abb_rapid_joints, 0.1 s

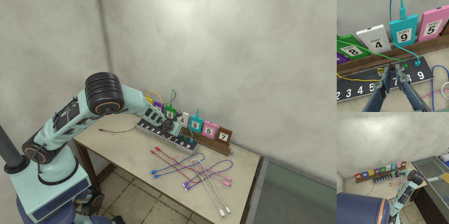R joints 59 43 42 116 -35 -1 -10, 599 -143 99, 63 14 -76, 22 -98 0, 15. Torso joints 347. Base. Camera -19 -635 865, 57 53 -62, 70 -72 3
MoveAbsJ [59.1,42.6,41.9,116.3,-35.1,-1.5,-10.4], vmax, fine, tool0;
g_MoveTo 14.8;
Set_torso [347.1];
Set_base [0.0,0.0,0.0];

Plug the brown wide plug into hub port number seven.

MoveAbsJ [57.3,42.8,40.1,116.2,-34.8,-2.4,-10.2], vmax, fine, tool0;
g_MoveTo 0.0;
Set_base [0.1,-0.1,0.0];
